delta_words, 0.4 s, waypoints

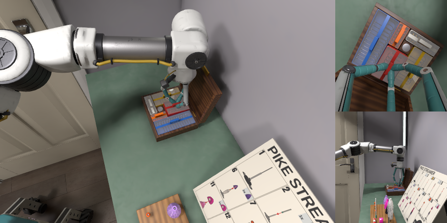R 39 587 408, -5 100 -1, -35 -1 94, 3, tips 0 -13 199, 5 2 198, -4 2 198. Base. Camera 645, 1 85 53, 100 -1 0

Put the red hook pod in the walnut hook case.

R left 2 down 12 tipaway 1 tipright 3 close 1t500514495i490490495m512489493 B500500500
